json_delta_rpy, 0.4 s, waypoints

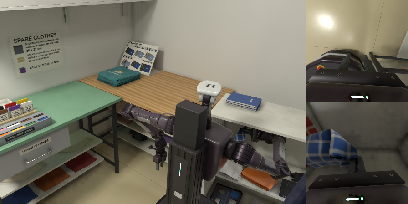R 632 -50 658, 24 95 -20, -2 21 98, 5. L 146 360 401, 0 0 -100, 100 0 0, 41. Base. Camera -1071 -521 1661, 71 56 -43, 63 -78 2

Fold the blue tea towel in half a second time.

{"right": {"position": {"x": 2.2, "y": -8.4, "z": -31.3}, "rotation": {"roll": -2.3, "pitch": 0.7, "yaw": 0.0}}, "left": {"position": {"x": 0.0, "y": -0.3, "z": 0.2}}}
